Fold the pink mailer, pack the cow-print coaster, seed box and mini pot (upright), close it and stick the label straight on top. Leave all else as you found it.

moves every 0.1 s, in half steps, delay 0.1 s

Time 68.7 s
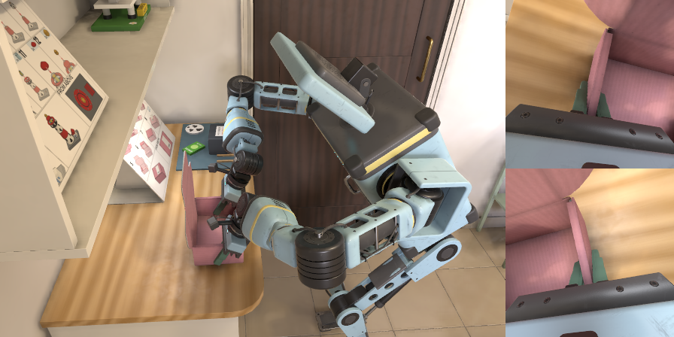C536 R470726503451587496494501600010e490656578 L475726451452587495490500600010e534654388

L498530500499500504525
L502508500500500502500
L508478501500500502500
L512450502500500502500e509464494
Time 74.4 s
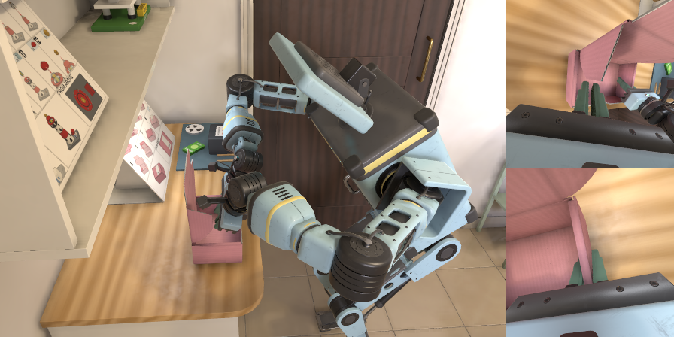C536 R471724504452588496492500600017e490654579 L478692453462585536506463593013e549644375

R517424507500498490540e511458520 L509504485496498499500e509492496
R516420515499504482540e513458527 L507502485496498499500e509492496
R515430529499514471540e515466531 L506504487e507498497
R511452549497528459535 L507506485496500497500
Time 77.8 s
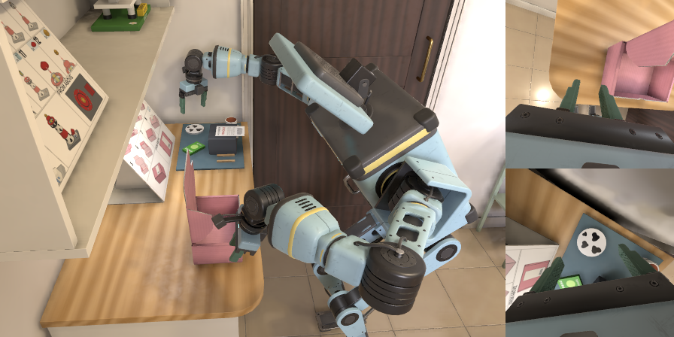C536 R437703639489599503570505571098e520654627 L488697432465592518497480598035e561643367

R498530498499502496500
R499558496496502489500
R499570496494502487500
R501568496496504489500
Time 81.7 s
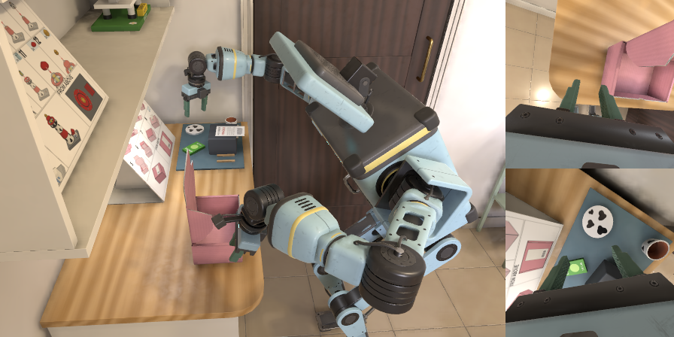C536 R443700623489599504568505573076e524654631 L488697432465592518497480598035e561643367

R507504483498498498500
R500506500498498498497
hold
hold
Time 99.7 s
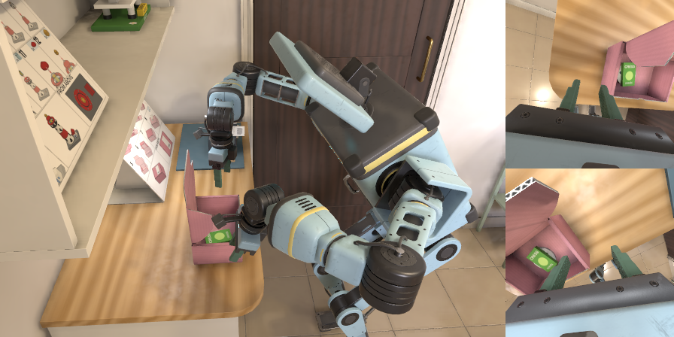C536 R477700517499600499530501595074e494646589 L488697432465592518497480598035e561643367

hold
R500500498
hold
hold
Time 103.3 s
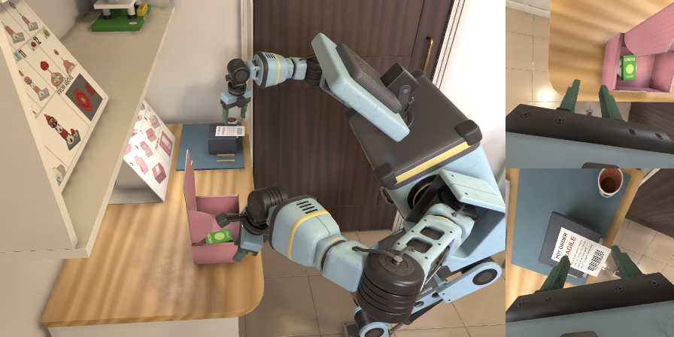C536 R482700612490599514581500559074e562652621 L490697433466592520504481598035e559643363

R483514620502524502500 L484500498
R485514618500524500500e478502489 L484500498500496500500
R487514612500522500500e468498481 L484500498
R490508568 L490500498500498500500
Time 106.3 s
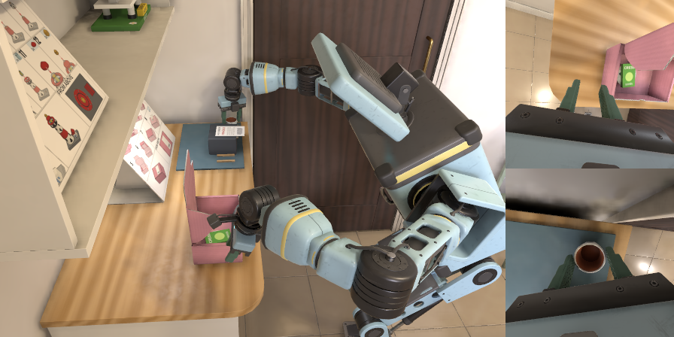C536 R477722645493598516592500540056e555661617 L486697432465592519501480598035e557643365

hold
R500500500500500500497
hold
R500500500500500500497
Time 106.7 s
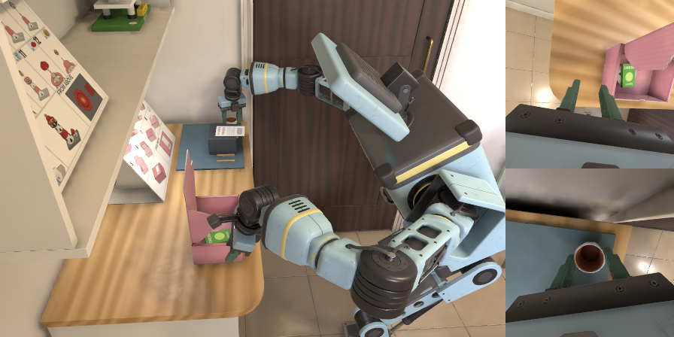C536 R477722645493598516592500540051e555661617 L486697432465592519501480598035e557643365

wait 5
R502500500
hold
hold
hold
R500452498e504478502
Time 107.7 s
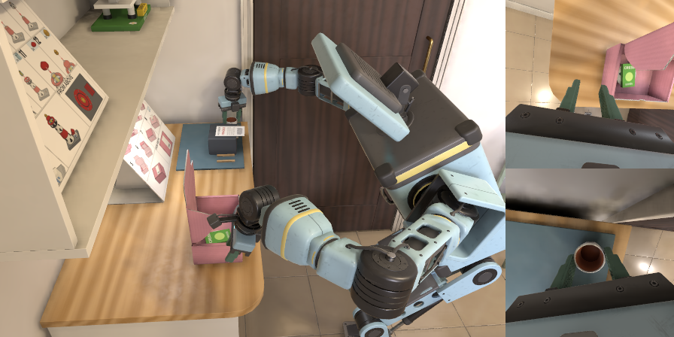C536 R477722645493598516592500540051e556661618 L486697432465592519501480598035e557643365

R500406496e506460502
R502388490e504456500 Le500492502
R502398480500498500500e502460498
R499428442500490500500
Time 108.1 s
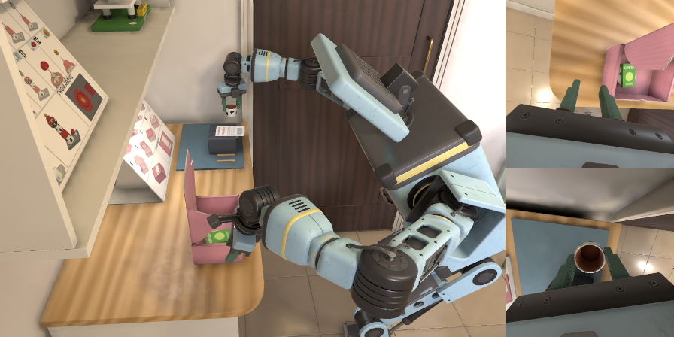C536 R478705644493598516592500540051e556654618 L486697432465592519501481598035e557643365

R498458404500482498500
R499480380500480498500
R499494370500478500500
R501504370500478500500e492496494
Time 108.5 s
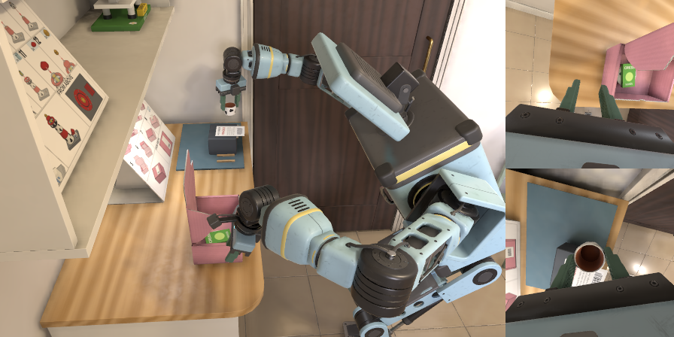C536 R477694622491598515586500552051e558650619 L486697432466592519501481598035e557642365

R499504370498478500500e480492486
R499502368498478500500e474488479
R499500368498476500500
R499500370498476500500
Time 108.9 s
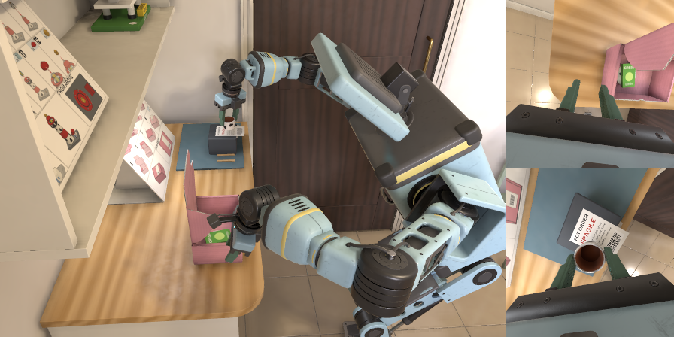C536 R477694593488598514575500566051e555649616 L486697432465592519501481598035e557642365

R499502372500478498500
R499502370500478498500e451490451
R499500368500478500500e453488447
R501502370500478500500e451486439
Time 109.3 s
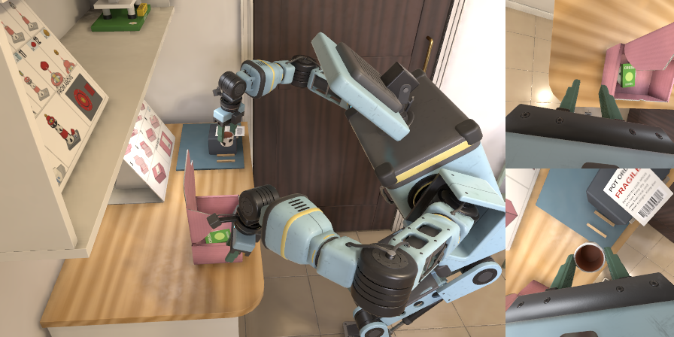C536 R477695568487598512564500577051e545647607 L486697432466592519501481598035e557642365

R499500372498478500500e450490431
R497498370498476500500e452490425
R499502370500476500500e454494419
R497502370500476502500e458494413
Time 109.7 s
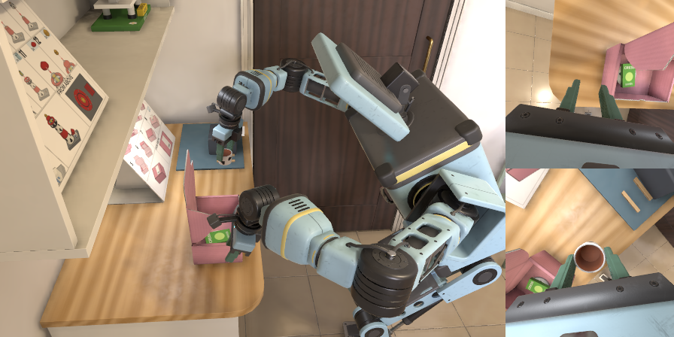C536 R477695535485598509548500588051e535645592 L486697432465592519501481598035e557642365

R497504370500472500500
R497502370500468500500
R495506374498468500500
R494526394498472500500e482512418
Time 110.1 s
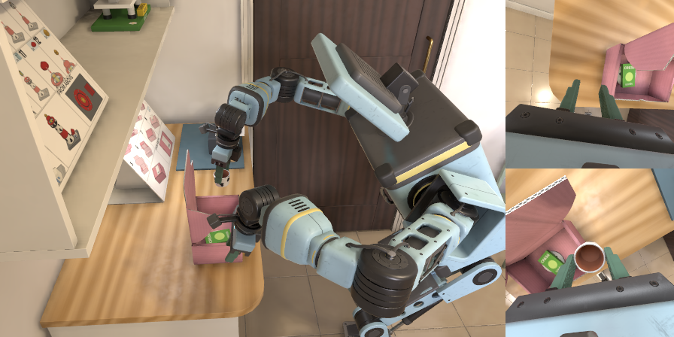C536 R476695506484598505527499596051e526644571 L486697432465592519501481598035e557642365

R494550420500478500500e489518436
R495570458500488502500
R494582488
R496586502 L500500502
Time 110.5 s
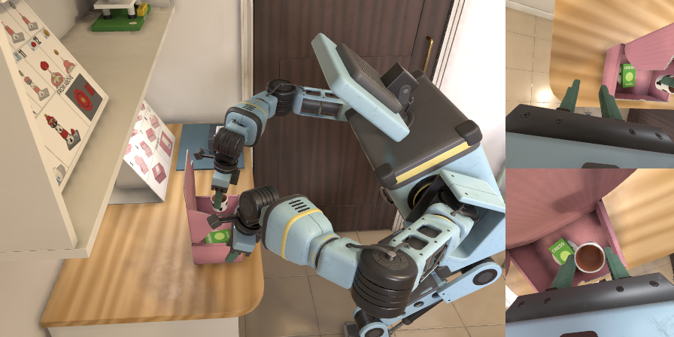C536 R475705491483599503514500599051e523649557 L486697432465592519501480598035e557642365

R498580502
R498558500
R498530500
R500510500
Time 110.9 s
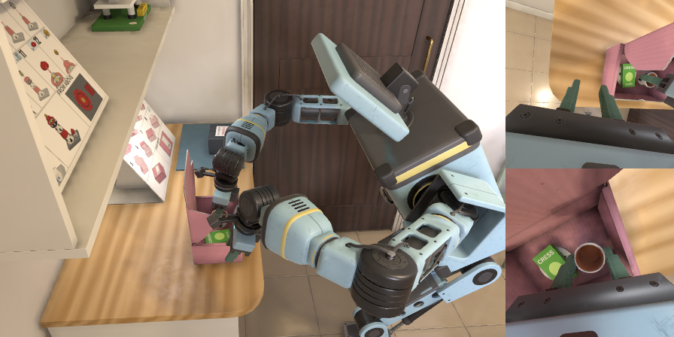C536 R474723491483598503514500599051e522659556 L486697432465592519501480598035e557642365

hold
hold
R500500500500500500510
hold
hold
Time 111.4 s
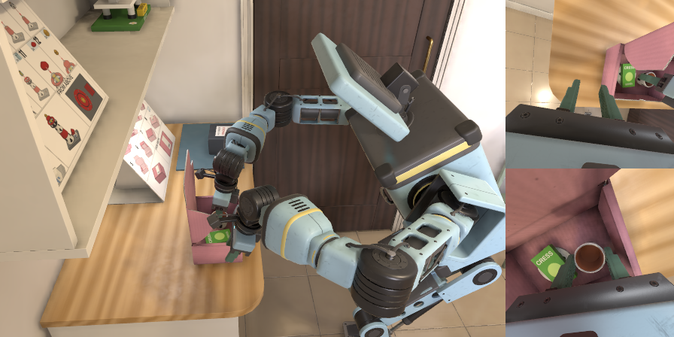C536 R474723491483598503514500599054e522659556 L486697432465592519501480598035e557642365

hold
R502492500
R504456500e502470504
R506418504e504452510 L500498500
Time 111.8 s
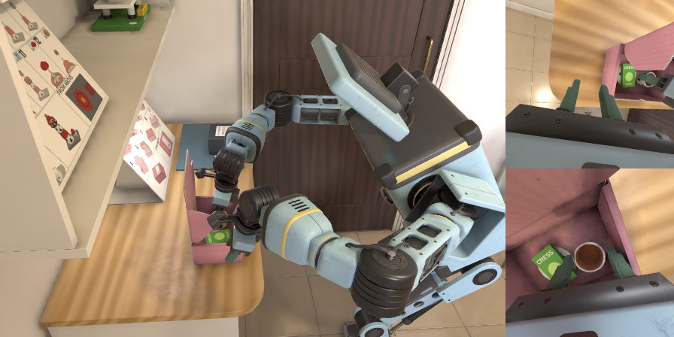C536 R475722491483598503514500599061e522659556 L486697432466592519501480598035e557642365

R506406516494496502500e505454530
R499418532488492502494e511462554 L500500502
R487444556476486505500 L498502516496498502500
R478468576468478509479 L495506534490496504500
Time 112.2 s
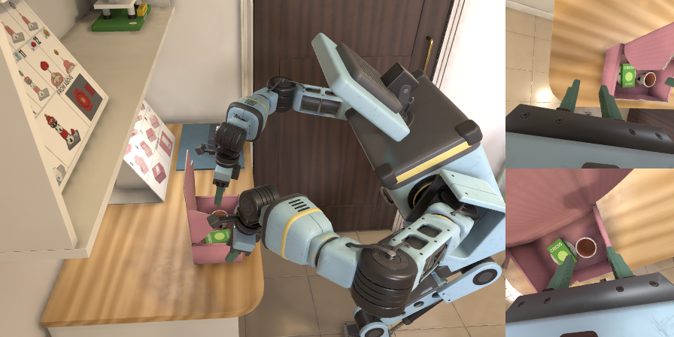C536 R475702496481598495510507599055e523649563 L486697433465592518501481598035e557642365

R476486587464476511500 L493516556484494506500
R476484585464476511480 L488520568480492508500
R474484581464476511500 L488528568480492508500
R466482577464476509477 L491534560482492508500
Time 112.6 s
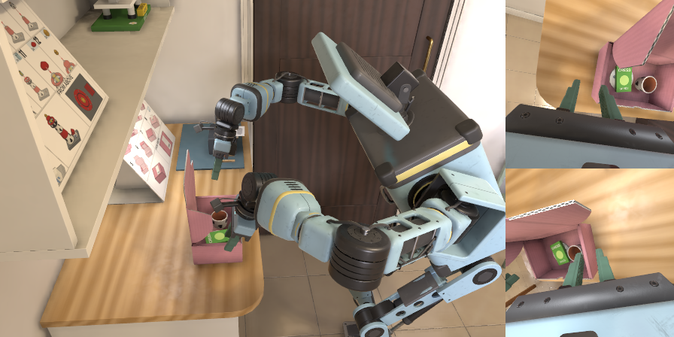C536 R469698515476591465490534594021e531655589 L484701445460592505496493600035e548639376

R445484555464482505500e517528528 L495542538488496504500
R423486530466486499500 L498548516e483514524
R422490508474490497500 L498546502
R430492496480492498500 L500540500
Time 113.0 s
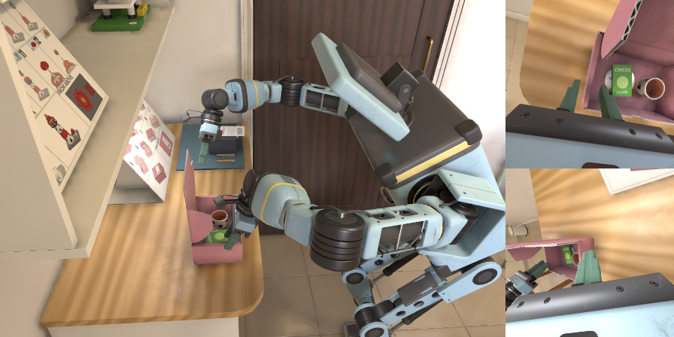C536 R456695526480577440478557580000e535662596 L483710452458591497494500600035e541641387

R440496491484494498500 L502534500
R469498475488496498500 L502520500
R495500460492498500500
R505500454494500500500
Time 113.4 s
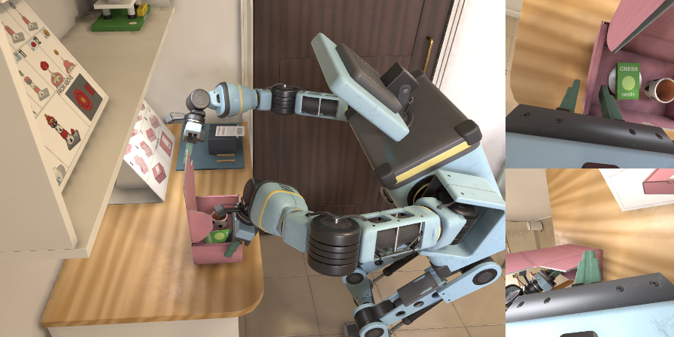C536 R446694523485571431477565572000e528664583 L483716452458591497494500600035e540644388

R507500458496500500500
R505500474
R500500494498500500500
hold
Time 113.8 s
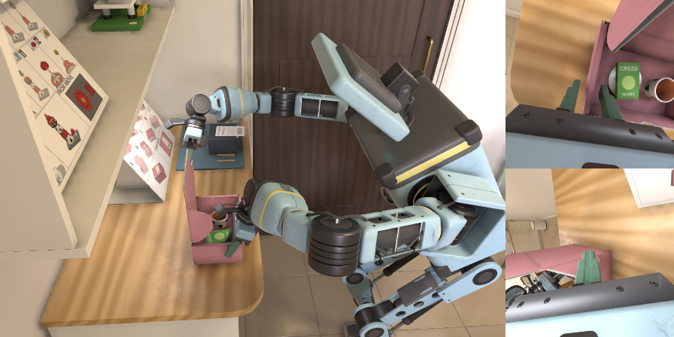C536 R447694514485568429476568570000e527666580 L483716452458591497494500600035e540644388

hold
R526500501 L498500500500500500472
R552500501e529504561
R564504501500500504500e534504569
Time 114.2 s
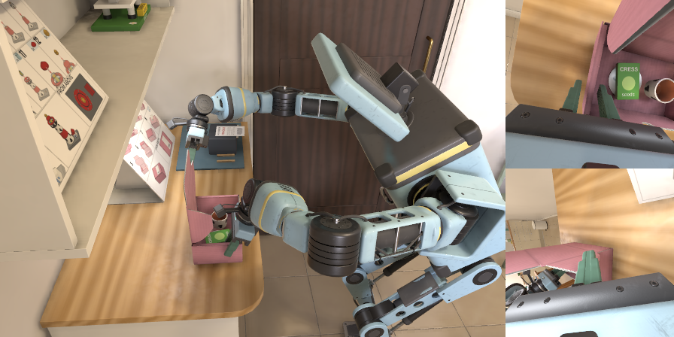C536 R451694514485568428476568569000e528666583 L483716452458591497494500600022e540644388

R566506496500500506500e533506561
R562508481502500508500e529506547
R555506465504500510500e519502528 L500500500
R537500451510502514500e504490506 L500500500500498500497
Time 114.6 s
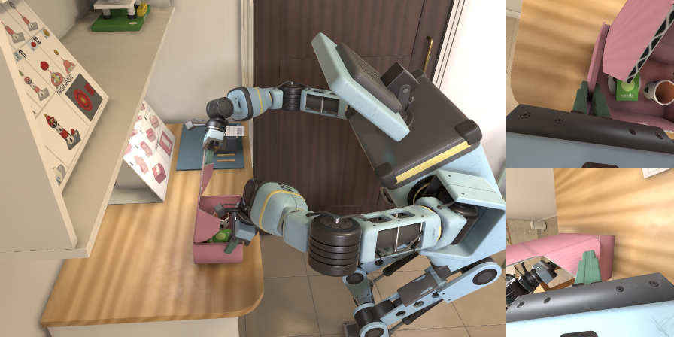C536 R463695514481568429474566570000e536667597 L483716452458591498495500600009e540644388

R519498444516506518500e490474490
R505496448520508520500
R495494458524510519500
R485492464526514519500
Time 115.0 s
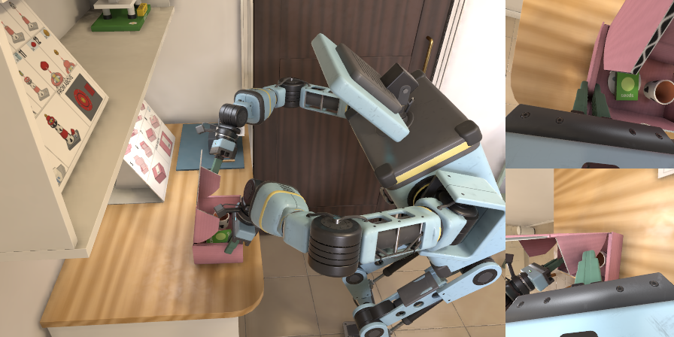C536 R468695503469572438469554578000e535663596 L483716452458591498495500600009e540644388

R479494467526514519500
R473496469526516517500
R465496471526516515500
R451496473522514511500
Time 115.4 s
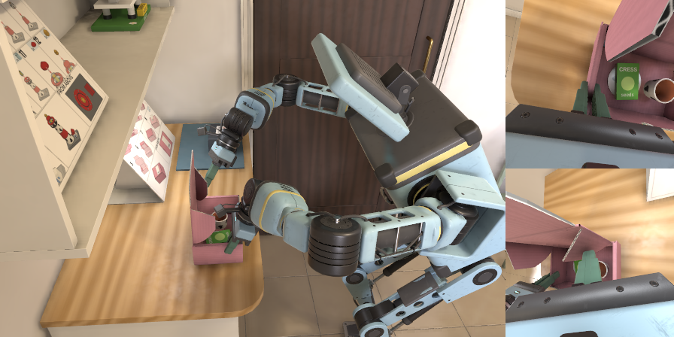C536 R463694495451577459473532591000e529656586 L483716452458591497493500600009e540644388

R445500477516512504500
R462502487510508502500
R488500498502502500500
R518498508496498496500e506492516
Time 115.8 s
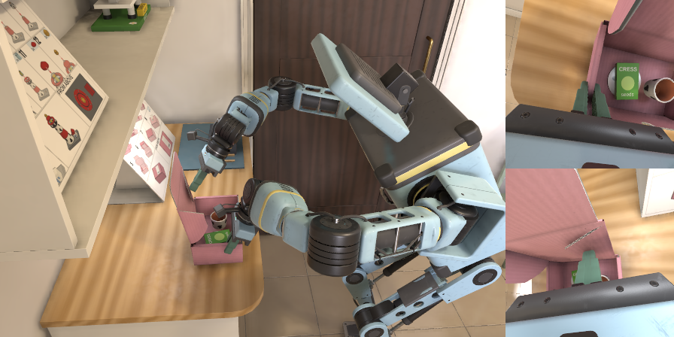C536 R455694491446579471479521595000e525653573 L483716452458591497493500600009e540644388

R540500515492496490500
R550498513492494488500
R550500511492494488500
R530500507
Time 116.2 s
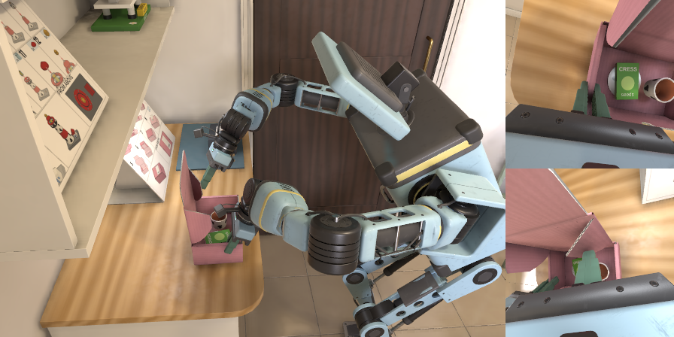C536 R462693493452581466478527594000e527652579 L483716452458591497493500600009e540644388

R510500502498498498500
hold
hold
hold
R512478508500470508500
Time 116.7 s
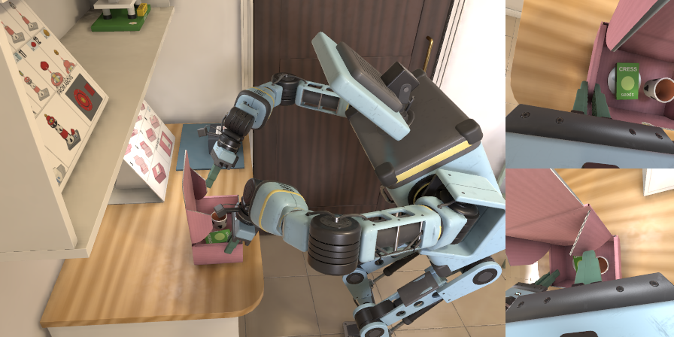C536 R466693494455581463477530593000e528653582 L483716452458591497493500600009e540644388

R524454519502442516500
R525444525500432520500
R524444519499432522500e519498536
R508438512497434526500
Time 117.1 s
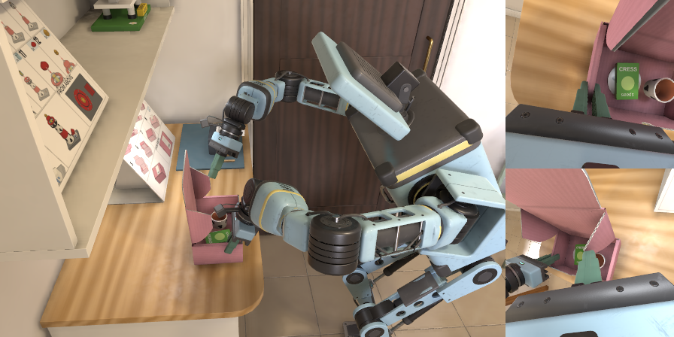C536 R470685498463577449444525579000e532654590 L483716452458591497494500600009e540644388

R488428508493436530500
R468424503491436534500
R456420497489440536500
R448430491489446534500
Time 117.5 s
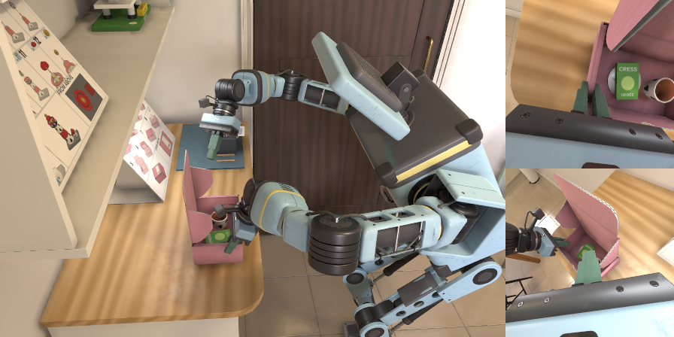C536 R469672500475569433413513547000e532655591 L483716452458591497494500600009e540644388

R446442489491452532500
R452464489493462526500
R456488487498478518500
R456504485500486512500
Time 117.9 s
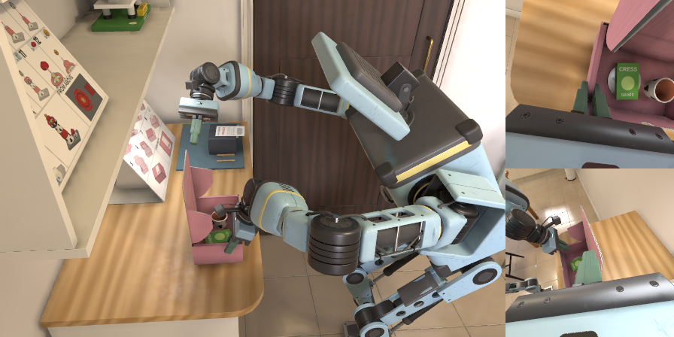C536 R457657498490558419401491506000e526653575 L483716452458591497494500600009e540644388

R458506485498488510500
R460506485498490510500
R472524483500492506500
R486546482500494502500
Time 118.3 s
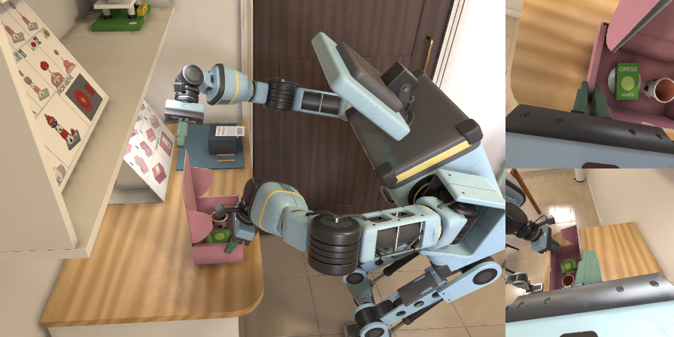C536 R448658494494556418402483495000e523649559 L483716452458591497494500600009e540644388

R506538490500498498500
R528514497500500494500
R542500501500500492510e503518564
R550504497502500488509e509516560
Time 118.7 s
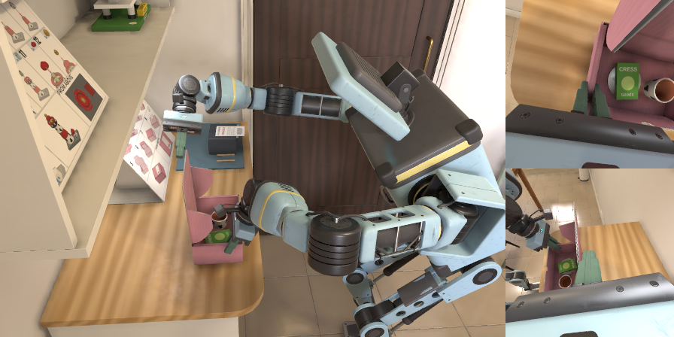C536 R449665491497556418402483492000e522654559 L483716452458591497494500600009e540644388

R556510493504500484527
R554522489510500484500
R548538485518500486538
R538550483524500489500
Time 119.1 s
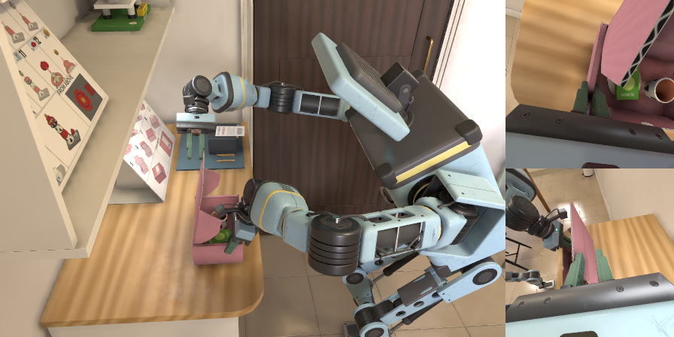C536 R461666491502560420400494493028e524657570 L483716452458591497493500600009e540644388

R530554485528500491518
R520554488532498491500
R510550490534498491500
R504544490530498489500
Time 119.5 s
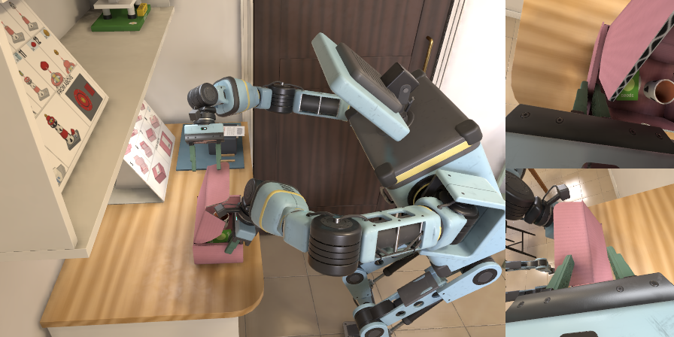C536 R468676489508574434400504492060e524656568 L483716452458591497494501600009e540644388

R502538490526498485497
R502532488518498484500
R502524488512500488500
R498516492506500494497
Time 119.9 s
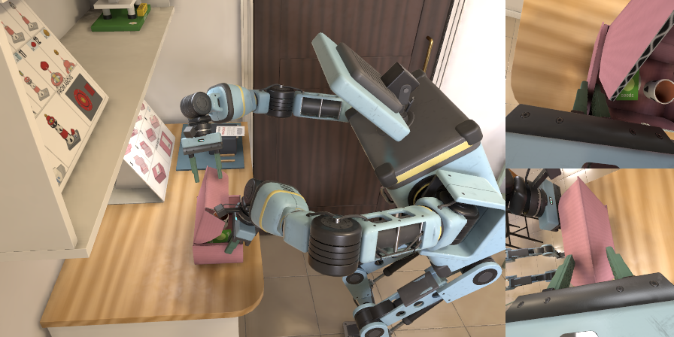C536 R469683487518584449402516492057e522653556 L483716452458591497494500600009e540644388

R494508498
R494506498502500500497
R492504500
R494504500500500502497
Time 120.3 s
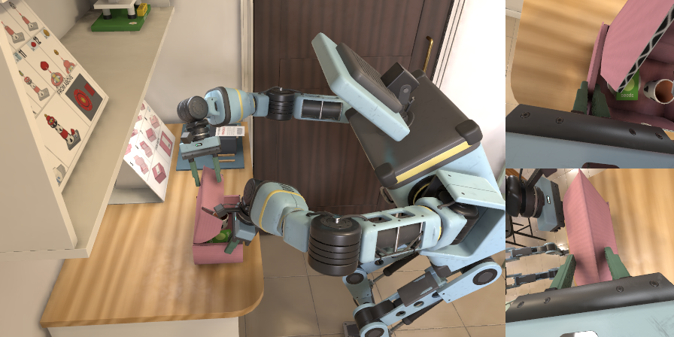C536 R469685486521585451402520492052e522653552 L483716452458591497494500600009e540644388

hold
R496504500500500500497
hold
R498504500500500500497
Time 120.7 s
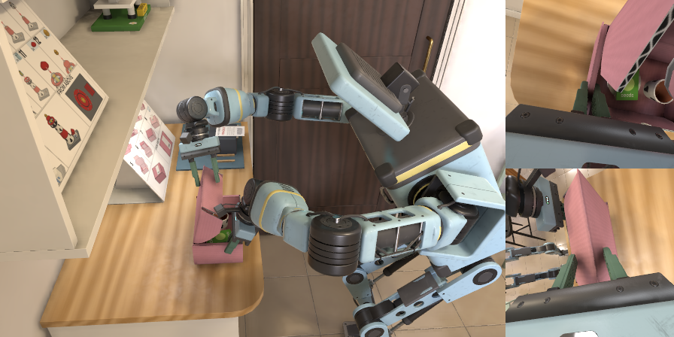C536 R468685486521585451402519492047e522653551 L483716452458591497494500600009e540644388

L500500500500500500526
R500502500500500500497
L504496500
R500502500500500500497 L518468500
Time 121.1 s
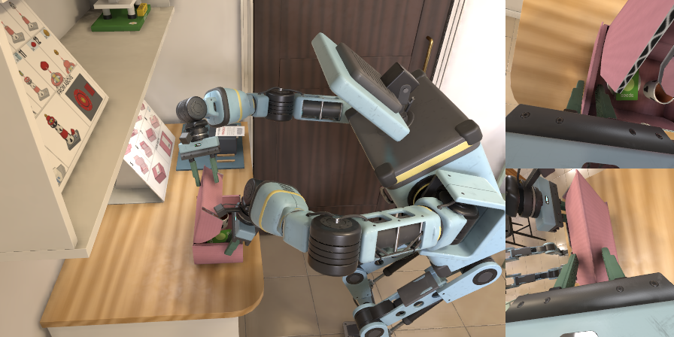C536 R468685486521585451402519492043e522653551 L483716452458591497494500600029e540644388

L532438497502502500500
R500502500500500500497 L533436477510504498500
L527456451518508496500
R498502498500500500497 L520472430524510495500
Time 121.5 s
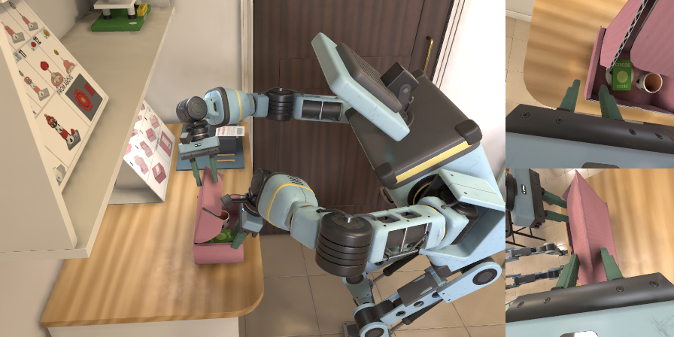C536 R468685486521585451402519492039e522653551 L488707452458591499495499600035e544639382

R500502498502500502500 L516480424526510495500e574518410
R508506500500502510497 L509490448516508496500
R518512502497504522500e502508578 L500496480506504498500
R522518507497502528497 L496498500
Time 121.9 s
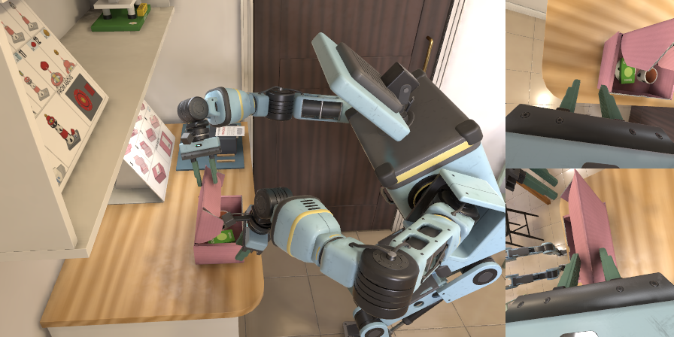C536 R468685486519585452402518493035e522654555 L492701437461591518502482598035e558642364

R524522507499502530500 L494496500
R526524503499502532497 L494498496
R526528503499500534500 L494500496500500498500
R526530505499500534497 L496498498
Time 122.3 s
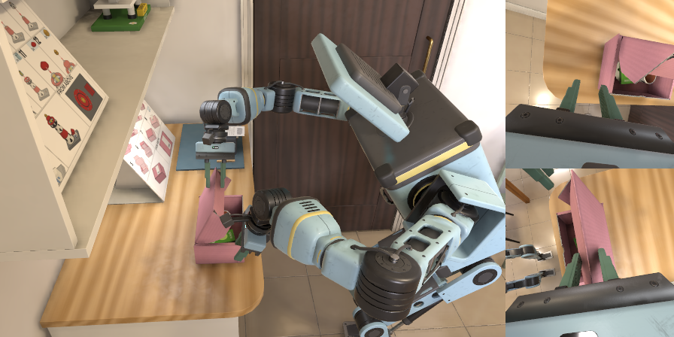C536 R474688486496586450400492495030e525656572 L491700436462591519503480598035e558643364

R522532505499500532500 L496498498
R518534504499500532497e517508542 L494498496
R516534504499500534500 L494498496
R516534502499500532497 L494498498500500498500
